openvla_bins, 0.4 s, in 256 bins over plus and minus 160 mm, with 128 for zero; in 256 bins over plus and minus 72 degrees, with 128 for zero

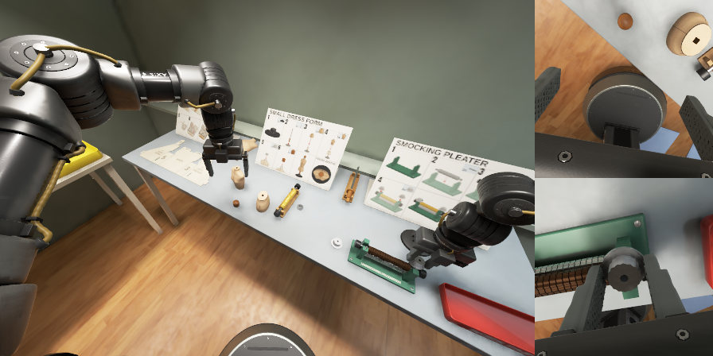R 454 247 533, 0 72 69, 88 33 -34, 36. L -132 -18 612, 0 72 69, 100 1 -1, 110. Base. Camera 1399, 0 -72 -69

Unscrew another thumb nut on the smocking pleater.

128 128 128 128 186 184 84 128 128 128 128 128 128 255 128 128 128
